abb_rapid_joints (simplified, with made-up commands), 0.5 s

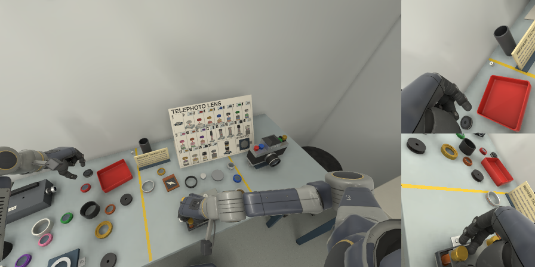R joints 44 58 -121 118 27 -49 33, 307 4 73, 1 0 -100, 48 88 1, 20, tips 13 28 124, 24 67 126, 6 60 124, -10 42 57, -22 42 52. L joints 77 47 -58 96 54 -82 -13, 482 398 193, 0 0 -100, -99 17 0, 21, tips 15 -22 125, 15 -72 126, 6 -44 74, -10 -40 66, -21 -39 60. Torso joints 688. Base. Camera 113 -8 702, 70 -8 -71, -11 -99 0
T_ROB_R: MoveAbsJ [44.3,57.6,-120.8,117.7,27.2,-49.2,32.8], v10, fine, tool0;
T_ROB_R: g_MoveTo 20.1;
T_ROB_R: Set_thumb [13.5,28.1,123.6];
T_ROB_R: Set_index [24.3,66.9,126.3];
T_ROB_R: Set_middle [5.6,59.7,124.2];
T_ROB_R: Set_ring [-10.3,42.3,56.9];
T_ROB_R: Set_little [-22.2,41.9,51.8];
T_ROB_L: MoveAbsJ [77.0,47.4,-57.6,96.4,53.9,-81.8,-13.3], v10, fine, tool0;
T_ROB_L: g_MoveTo 21.0;
T_ROB_L: Set_thumb [14.9,-21.8,124.6];
T_ROB_L: Set_index [15.2,-71.9,125.6];
T_ROB_L: Set_middle [6.2,-43.5,74.1];
T_ROB_L: Set_ring [-9.7,-39.9,66.1];
T_ROB_L: Set_little [-21.3,-39.4,59.5];
Set_torso [688.3];
Set_base [0.0,0.0,0.0];

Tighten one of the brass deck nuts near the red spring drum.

T_ROB_R: MoveAbsJ [44.3,57.6,-120.7,117.6,27.3,-49.2,32.7], v10, fine, tool0;
T_ROB_R: g_MoveTo 30.8;
T_ROB_R: Set_thumb [14.5,23.1,124.6];
T_ROB_R: Set_index [24.2,69.4,125.5];
T_ROB_R: Set_middle [6.6,69.5,125.4];
T_ROB_R: Set_ring [-10.2,40.1,65.8];
T_ROB_R: Set_little [-21.4,39.1,59.5];
T_ROB_L: g_MoveTo 21.2;
T_ROB_L: Set_thumb [14.9,-22.2,124.4];
T_ROB_L: Set_index [15.0,-72.0,125.5];
T_ROB_L: Set_middle [5.9,-43.4,73.7];
T_ROB_L: Set_ring [-9.8,-39.8,66.1];
T_ROB_L: Set_little [-21.1,-39.4,59.6];
Set_base [0.1,0.0,0.0];
